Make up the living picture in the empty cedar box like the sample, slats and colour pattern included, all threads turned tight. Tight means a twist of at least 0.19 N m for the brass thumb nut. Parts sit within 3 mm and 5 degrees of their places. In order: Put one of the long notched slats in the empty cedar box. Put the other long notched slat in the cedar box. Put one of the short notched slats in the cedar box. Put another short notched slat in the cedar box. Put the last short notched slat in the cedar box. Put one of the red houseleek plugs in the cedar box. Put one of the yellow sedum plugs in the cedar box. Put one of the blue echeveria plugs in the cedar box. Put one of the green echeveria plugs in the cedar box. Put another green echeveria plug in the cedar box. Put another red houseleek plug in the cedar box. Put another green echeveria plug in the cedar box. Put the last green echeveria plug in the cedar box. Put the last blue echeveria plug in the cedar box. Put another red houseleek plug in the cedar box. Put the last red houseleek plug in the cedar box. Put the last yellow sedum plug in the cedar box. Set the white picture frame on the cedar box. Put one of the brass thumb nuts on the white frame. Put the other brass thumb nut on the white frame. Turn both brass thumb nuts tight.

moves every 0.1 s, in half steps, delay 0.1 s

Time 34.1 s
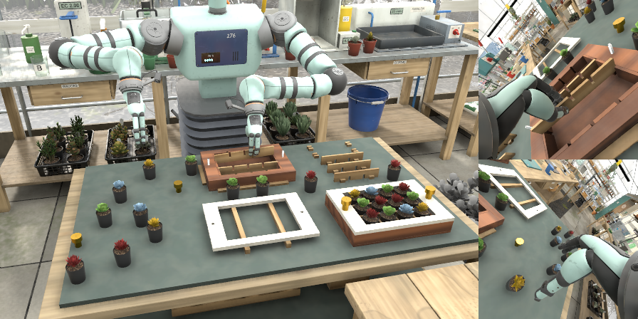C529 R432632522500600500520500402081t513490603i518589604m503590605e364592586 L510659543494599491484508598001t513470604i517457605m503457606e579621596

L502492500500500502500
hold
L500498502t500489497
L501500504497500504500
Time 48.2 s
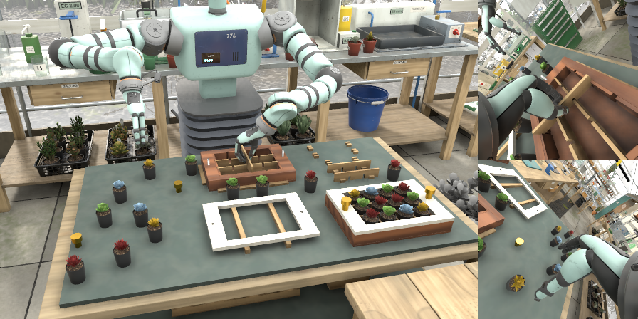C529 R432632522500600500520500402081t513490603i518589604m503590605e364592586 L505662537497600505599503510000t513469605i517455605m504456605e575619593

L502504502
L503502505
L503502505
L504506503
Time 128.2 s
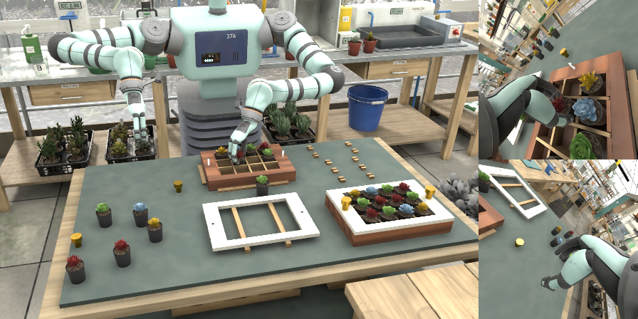C529 R432632522500600500520500402051t513508604i518571605m503571605e364588586 L500660535500600500555500584032t513486605i517440605m503441605e576618593

L502498502
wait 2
L502498502t500496500i500502500m500501500
L502500502t500499500i500500501m500501500
Lt500501500i500499500m500499500
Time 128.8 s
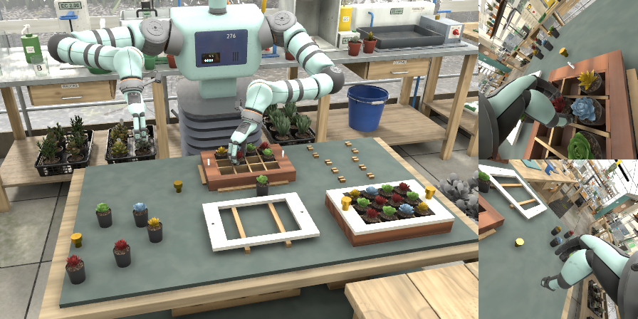C529 R432632522500600500520500402051t513508604i518571605m503571605e364588586 L500660535500600500555500584033t513486605i517440605m503441605e576619593

Lt500502500i500498500m500498500
Lt500502500i500498500m500497500
Lt500503500i500497500m500497500
L502496502t500509500i500491500m500487500
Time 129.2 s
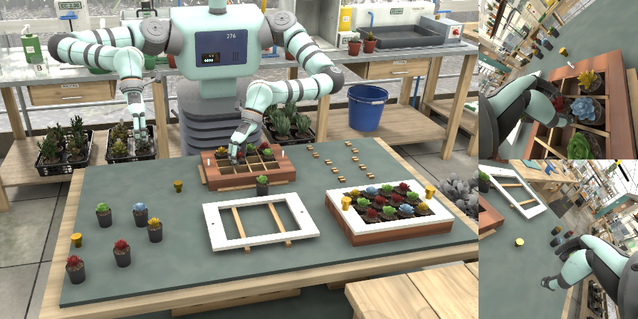C529 R432632522500600500520500402051t513508604i518571605m503571605e364588586 L500660535500600500555500584036t513487605i518438605m503440605e576619593

L502492502t500513499i500488500m500482499
L502480502t500509500m501482499
L502462500t500502500m500495500
L505440497t500498500m500502500
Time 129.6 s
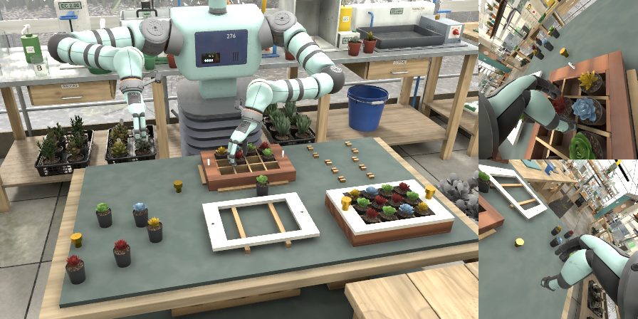C529 R432632522500600500520500402051t513508604i518571605m503571605e364588586 L500660535500600500555500584057t513497605i518428606m503426605e576618593

L509428485
L525448454
L542478421
L549500408
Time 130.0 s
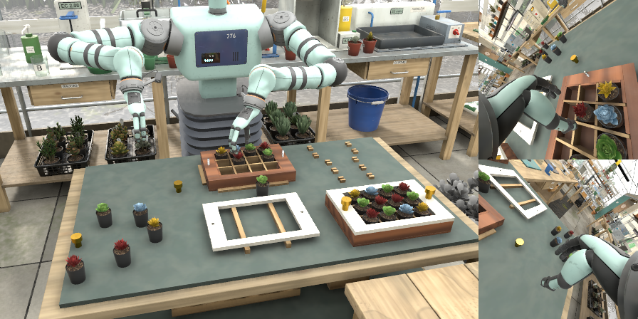C529 R432632522500600500520500402051t513508604i518571605m503571605e364588586 L502647530500600500555500584059t513496605i518426605m503425605e577610590

L547508407
L542508421
L535508438
L525504458
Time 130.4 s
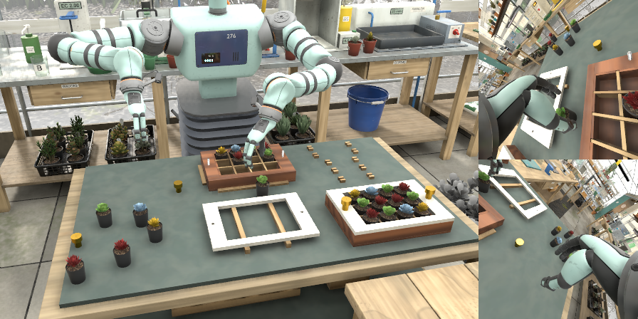C529 R432632521500600500520500402051t513508604i518571605m503571605e364588586 L512648510499600501555500584058t513496605i518426605m503425605e571609587

L515502474
hold
hold
L502498502
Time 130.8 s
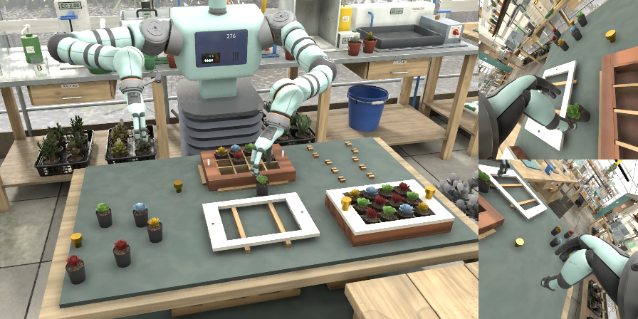C529 R432632522500600500520500402051t513508604i518571605m503571605e364588586 L516649503499600500555500584058t513496605i518426605m503425605e567608585

hold
hold
L502512502t500498500i500502500m500503500
L502528502t500495500i500505500m500505500
L502540502m500505500
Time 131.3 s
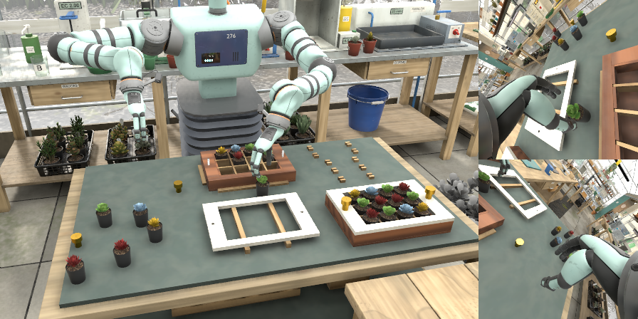C529 R432632522500600500520500402051t513508604i518571605m503571605e364588586 L516651503500600500555500584058t513496605i518426605m503425605e567609585

L502544502500500500500t500496500i500505500m500505500
L502538502t500496500i500505500m500505500
L501526504t500496500i500505500m500505500
L501512504t500496500i500505500m500505500
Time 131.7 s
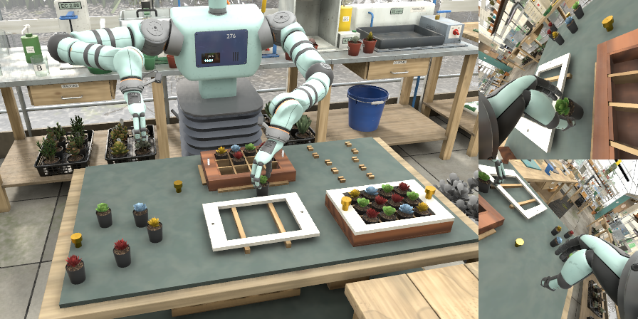C529 R432632522500600500520500402051t513508604i518571605m503571605e364588586 L516660503500600500555500584046t513491605i518432605m503432605e565614586

Lt500496500i500505500m500505500
Lt500496500i500505500m500505500
Lt500496500i500505500m500505500
Lt500496500i500505500m500505500
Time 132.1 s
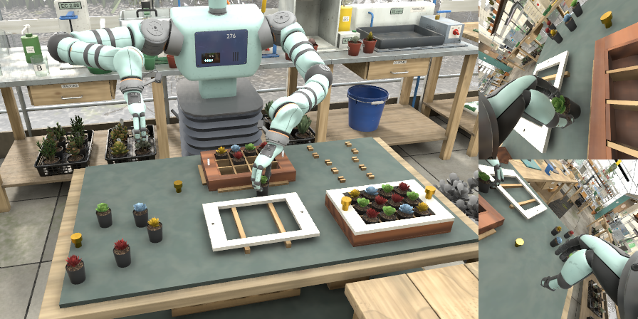C529 R432632522500600500520500402051t513508604i518571605m503571605e364588586 L516662503500600500555500584036t513486605i518438605m503438605e565615586

Lt500501500i500500499m500505500
Lt500497499i500502499m500499500
L502494502t500491499i500505499m500500499
L502478502
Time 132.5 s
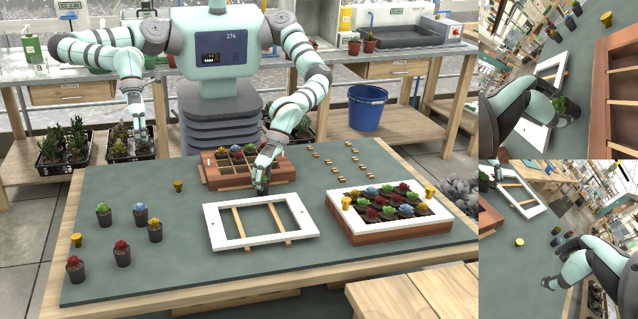C529 R432632522500600500520500402051t513508604i518571605m503571605e364588586 L516662503500600500555500584034t513486604i518440605m503441605e565615586

L501456504m500502499
L499434504i500506499
L496418507
L478422530m500503500
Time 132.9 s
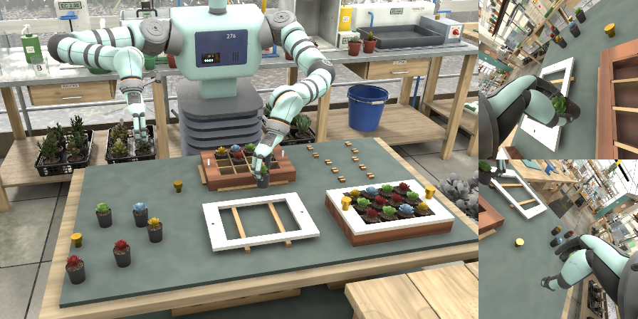C529 R432632522500600500520500402051t513508604i518571605m503571605e364588586 L516652503500600500555500584032t513485605i518440605m503440605e566611586

L454438556e518470500
L436464575t501492499i499506499
L423484589
L418494594
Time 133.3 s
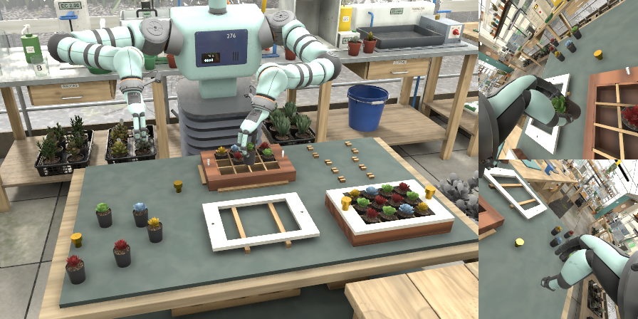C529 R432632522500600500520500402051t513508604i518571605m503571605e364588586 L504641516500600499555501584032t513485605i518440605m503441605e570605586

L423502591
L441524570
L463544544
L485544522
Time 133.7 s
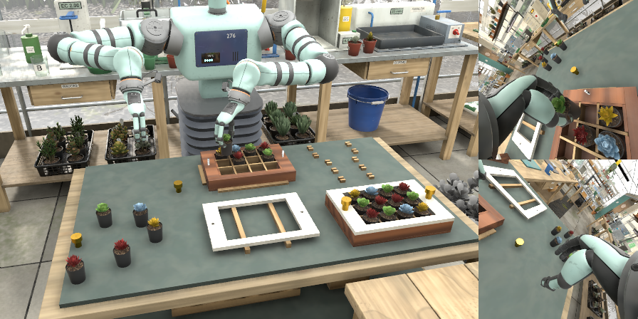C529 R432632522500600500520500402051t513508604i518571605m503571605e364588586 L489644532500600499555500584032t513485605i517440605m503441605e569606585

L496532509
L502514502
hold
hold
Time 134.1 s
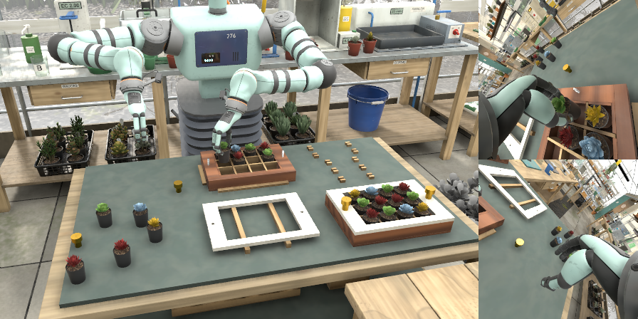C529 R432632521500600500520500402051t513508604i518571605m503571605e364588586 L488651533500600500555500584032t513485605i517440605m503441605e567611586

hold
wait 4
L502512502
L504526503
L504534503
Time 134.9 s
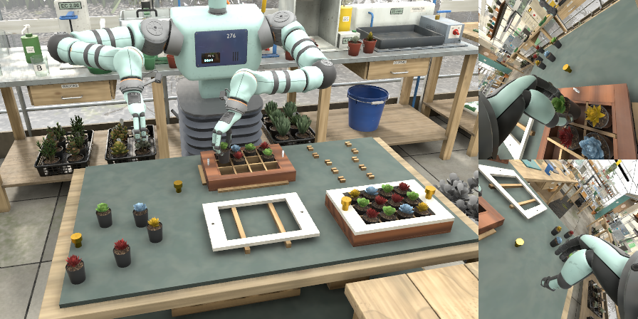C529 R432632522500600500520500402051t513508604i518571605m503571605e364588586 L488652533500600500555500584032t513485605i517440605m503441605e567612586

L502534502
L502526502
L502514502
L502504502
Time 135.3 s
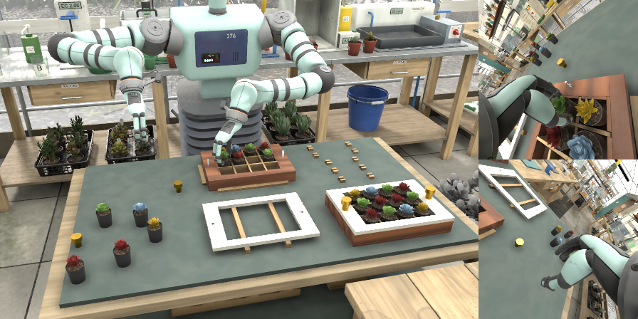C529 R432632522500600500520500402051t513508604i518571605m503571605e364588586 L488659533500600500555500584032t513485605i517440605m503441605e567616588

hold
hold
R496502487t500497500i500502500m500502500 L502498502t501493499i500504499
R489510465t500496500i500504500m500503500 Lt500498500i500502500m500501500
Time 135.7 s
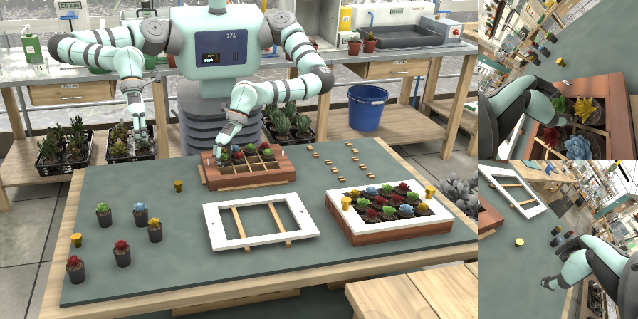C529 R432632522500600500520500402051t513508604i518571605m503571605e364588586 L488660533500600500555500584032t513485605i517440605m503441605e567617588

R478520436i500503500m500503500 L502498502t500501500i500499500m500499500
R469526412 Lt500501500i500499500m500498500
R465530399 Lt500502500i500498500m500498500
R462532393 Lt500502500i500497500m500497500
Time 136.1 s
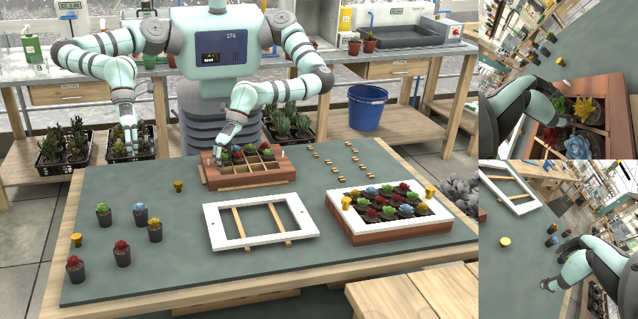C529 R427637508500600501520501402057t512504604i518574605m503574605e368593582 L488660533500600500555500584035t513487605i518439606m503440605e567617588

R462532393 L502496502t500505500i500492500m500493500
R463532397 L502492502t500506500i500488500m500489500
R467528408 L502476502t500504500i500491500m500492500
R473520421 L504458503i500497500m500496500
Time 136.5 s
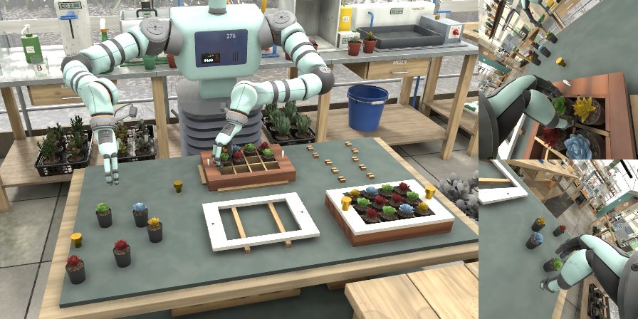C529 R419645484501600501520501402058t512504604i518574605m503574605e378602572 L488660533500600500555500584046t513491605i518432606m503433606e567617588

R482512447 L509434506500498500500
R489506471 L525418509500494500500
R496500489 L562432516500484500500i500501500m501501500
L596458521500476500500t500499500
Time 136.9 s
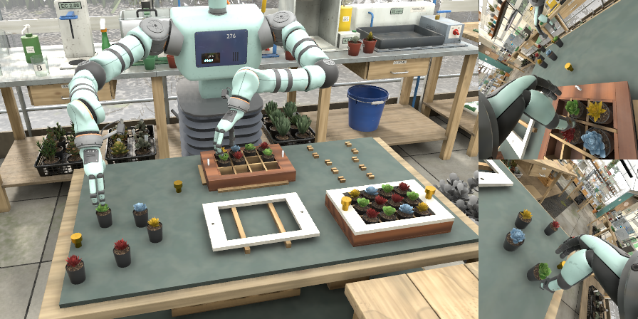C529 R414649471501600501520501402058t512504604i518574605m503574605e389604565 L491647533500600500553500585051t513493605i518429606m503429605e570609587

R504494503 L613474525500472500500
L619480526500472500500
R502496502 L619484526502472498500
L617484525502470498500
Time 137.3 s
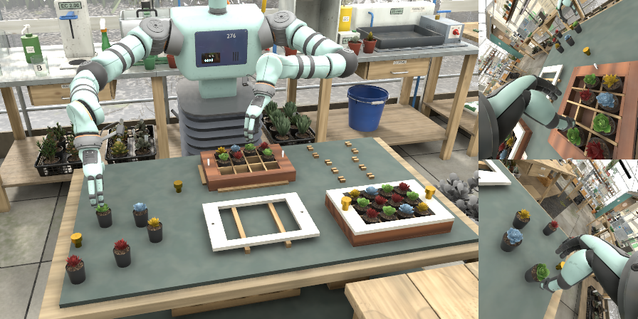C529 R415649471500600500520500402058t512504604i518574605m503574605e390605565 L514641538499600499535501594050t513492605i518429606m504430606e588604596

L617484525502470500500
L619482526500470500500
L619484526500470498500
L619484526502472498500
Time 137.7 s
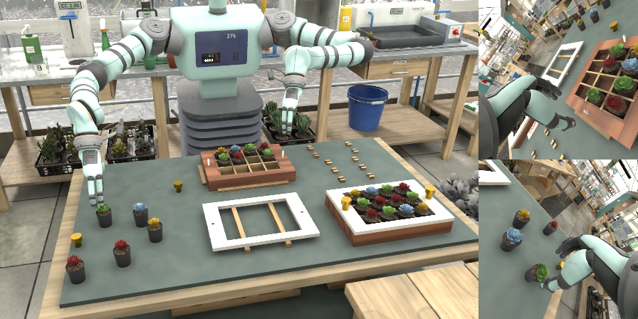C529 R414649471500600500520500402058t512504604i518574605m503574605e390605565 L536638543499600499517501599050t513492605i518429606m504430606e603598612

L617484525502472500500
L614482523500470500500
L602484522500474498500
L584488519500480498500
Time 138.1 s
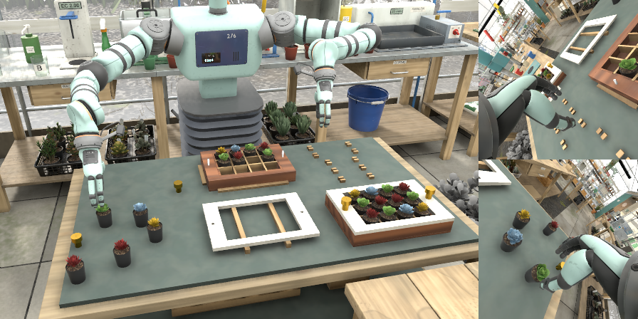C529 R415649471500600500520500402058t512504604i518574605m503574605e390605565 L562634549499600500495500600050t513492605i518429606m504430606e613590629

L558490514500486498500
L535492509500490498500
L515496505
hold
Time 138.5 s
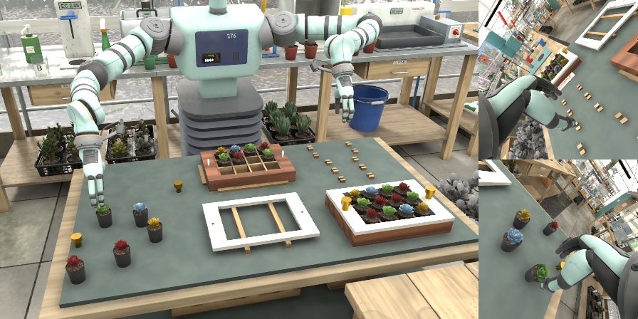C529 R415649471500600500520500402058t512504604i518574605m503574605e390605565 L579632552500600500480500598050t513492605i518429606m504430606e615586638

hold
hold
L500496502
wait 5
L498498502
hold
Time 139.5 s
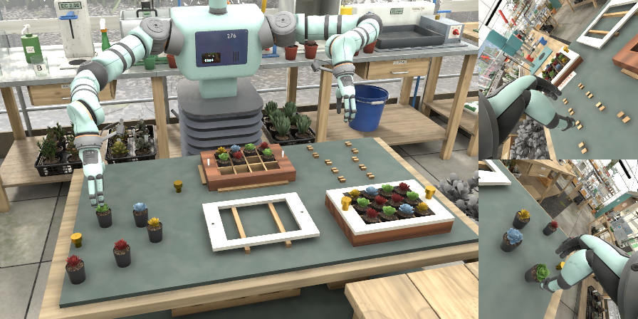C529 R415649471500600500520500402058t512504604i518574605m503574605e390605565 L579632552500600500480500598050t513492605i518429606m504430606e615586638

hold
hold
R499512504t500505500i500495500m500495500
R501528504
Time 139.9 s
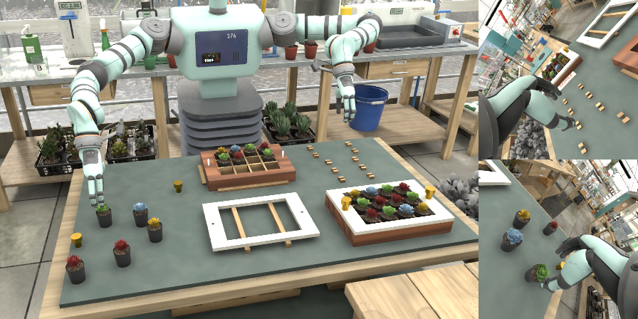C529 R415650471500600500520500402057t512504604i518574605m503574605e390605565 L579632552500600500480500598050t513492605i518429606m504430606e615586638

R501540506t500505500i500495500m500495500
R499546506t500505500i500495500m500495500
R501538506t500505500i500495500m500495500
R501526506i500495500m500495500
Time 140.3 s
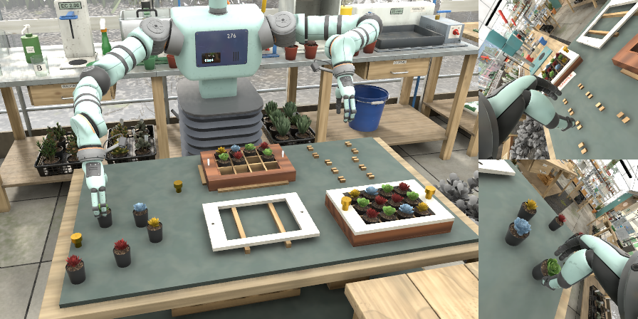C529 R415658471500600500520500402046t513510604i518568605m503568605e391609565 L579632552500600500480500598050t513492605i518429606m504430606e615586638

R499512504t500504500i500495500m500495500
Rt500504500i500495500m500495500
Rt500504500i500495500m500495500
Rt500504500i500495500m500495500
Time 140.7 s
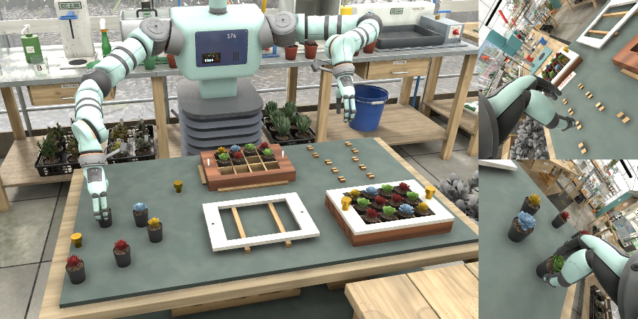C529 R415662471500600500520500402034t513515605i518562605m503561605e392611565 L579632552500600500480500598050t513492605i518429606m504430606e615586638

Rt500501500i500499500m500499500
Rt500506499i500497499m500499499
Rt501509499i500495499m500499499
R499494504
R501478504t501509499i500494499m500496500
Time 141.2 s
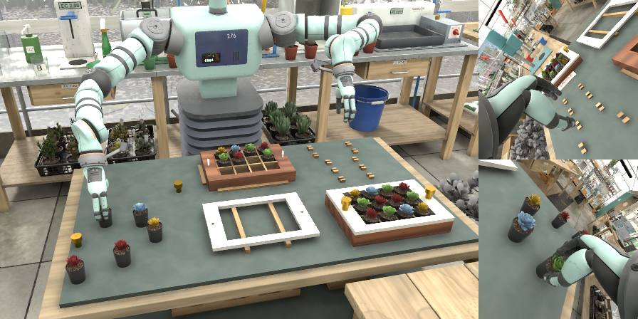C529 R415662471500600500520500402032t513516605i518560605m503560605e392611565 L579632552500600500480500598050t513492605i518429606m504430606e615586638

R502460502m501496499
R500436502
R503420507500498500500
R527422520500492500500
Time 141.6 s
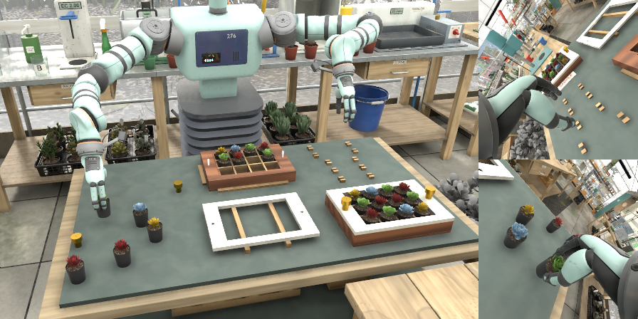C529 R415652471500600500520500402032t513516605i518560605m504560605e390607565 L579632552500600500480500598050t513492605i518429606m504430606e615586638

R553434533500486500500
R578460548500480500500
R597484558500476500500
R602496563502474500500
